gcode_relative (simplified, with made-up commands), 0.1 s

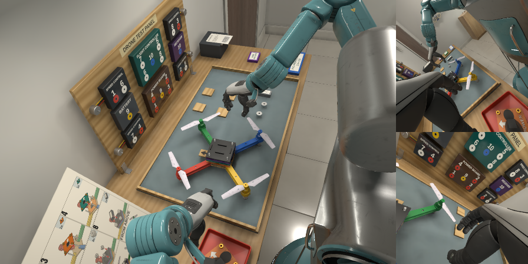R 491 -231 124, 0 -1 -100, 96 -28 0, 44, tips 15 20 124, 24 76 125, 6 81 126. L 395 194 182, 0 0 -100, -8 100 0, 96, tips 15 12 123, 21 -104 125, 4 -106 125. Base. Camera 234 378 778, 38 -54 -75, -88 -47 -11

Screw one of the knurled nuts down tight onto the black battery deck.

T1 G91 G1 X-0.1 Y-17.0 Z0.0 A0.1 B0.1 C7.6 S38.3
T1 M100 (thumb) -0.2 2.0 0.0
T1 M100 (index) 0.0 -3.4 0.0
T1 M100 (middle) 0.0 1.5 0.0
